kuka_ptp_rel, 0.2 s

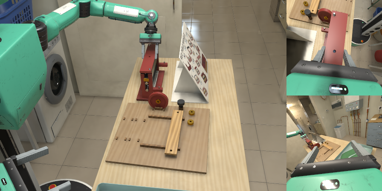R joints -5 47 51 125 -68 75 -20, 430 -425 446, 69 71 -16, 70 -70 -11, 110. L joints 78 81 -90 79 -54 82 -99, 515 552 185, -2 -58 -82, -100 2 0, 58. Torso joints 709. Base. Camera 737 -846 984, -15 79 -60, 99 14 -7

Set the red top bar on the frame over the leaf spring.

L: PTP_REL {A1 -0.48, A2 -0.19, A3 -0.12, A4 -0.13, A5 0.08, A6 -0.51, A7 -0.31}
L: GRIP(45.7)
